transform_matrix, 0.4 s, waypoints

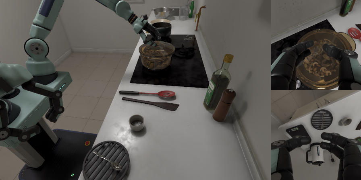R 509 -289 272, 37 -6 -93, 42 90 11, 24, tips 0 -24 159, 15 23 160, -15 23 161. L 736 449 204, 74 -8 -66, -27 -94 -19, 30, tips 0 32 176, 15 -15 179, -15 -26 178. Camera 807 -479 581, -18 74 -64, 98 19 -6
right matrix: -0.829 0.418 0.372 0.509 0.429 0.901 -0.056 -0.289 -0.359 0.113 -0.927 0.272; gripper: 0.024; thumb: 0.000 -0.024 0.159; index: 0.015 0.023 0.160; middle: -0.015 0.023 0.161
left matrix: 0.610 -0.272 0.744 0.736 -0.320 -0.944 -0.083 0.449 0.725 -0.187 -0.663 0.204; gripper: 0.030; thumb: 0.000 0.032 0.176; index: 0.015 -0.015 0.179; middle: -0.015 -0.026 0.178

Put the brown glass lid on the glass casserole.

left matrix: 0.609 -0.272 0.745 0.736 -0.319 -0.944 -0.083 0.449 0.726 -0.187 -0.662 0.205; gripper: 0.033; thumb: 0.000 0.034 0.176; index: 0.015 -0.017 0.179; middle: -0.015 -0.027 0.178
